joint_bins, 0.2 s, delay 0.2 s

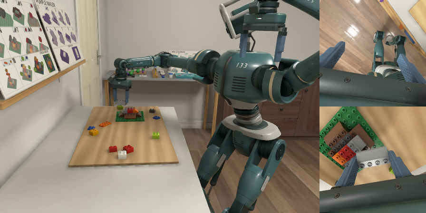R joints 79 88 -80 91 -92 89 -33, 382 -547 903, 0 -2 -100, 59 -81 2, 62. L joints 157 52 -113 99 135 -115 48, 325 273 1236, 0 0 -100, 0 -100 0, 110. Torso joints 344. Base. Camera 1038 750 1310, -56 -78 -29, -82 58 3

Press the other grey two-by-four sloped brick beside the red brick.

123 127 127 145 124 123 122 114 128 128 128 128 128 128 128 255 128 128 128 128
